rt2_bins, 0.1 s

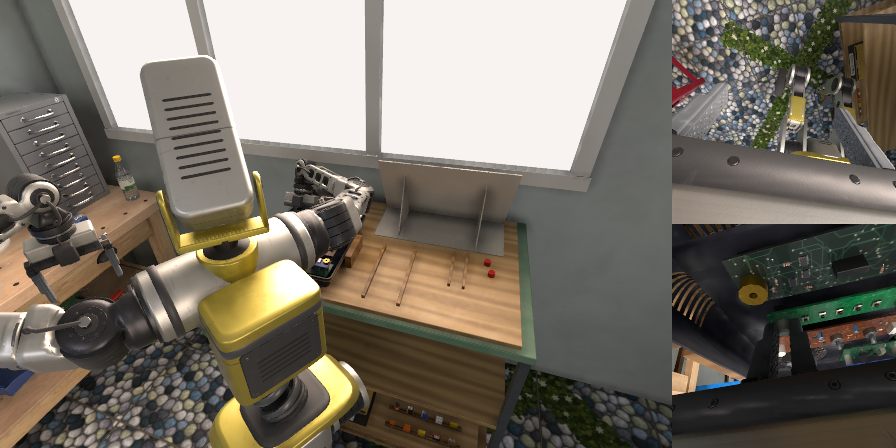R 460 -365 52, -26 43 -87, -85 -53 0, 13. L 290 230 278, 0 0 -100, 0 -100 0, 110. Base. Camera -480 136 768, 68 -48 -56, -60 -80 -5

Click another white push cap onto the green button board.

0 128 128 126 128 128 128 255 128 128 128 128 128 128 0 128 128 128
